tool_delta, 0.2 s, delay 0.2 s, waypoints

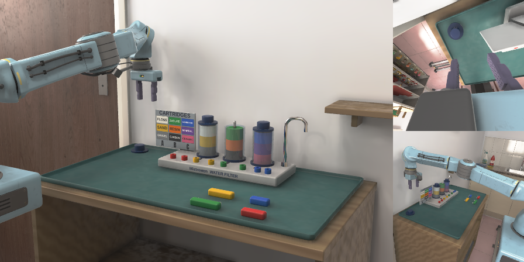R -183 251 1655, 0 100 1, 81 0 -58, 49. Base. Camera 445, 0 22 98, 100 0 0

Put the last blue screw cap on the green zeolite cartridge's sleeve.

R502469593500499466500 B500500500
